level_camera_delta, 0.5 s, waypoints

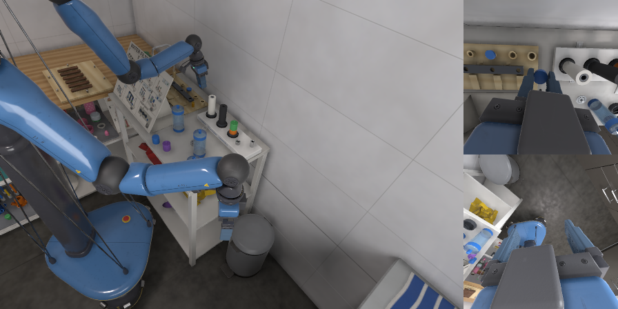R 54 691 400, 0 100 0, 4 0 -100, 94. L -72 766 1220, 19 98 11, 50 0 -86, 28. Base. Camera 931, 8 72 69, 99 -11 0

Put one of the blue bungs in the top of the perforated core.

R500500500 L552484424499512500489 B500500500
